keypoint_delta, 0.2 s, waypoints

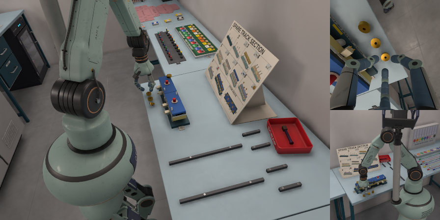R -169 629 957, 0 100 0, -66 0 75, 32, tips 0 -24 147, 21 12 147, -21 12 146. Base. Camera 677, -8 63 77, 99 13 0

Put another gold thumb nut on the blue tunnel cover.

R499509499498501503504500497t500499500i500501500m500500500 B500500500
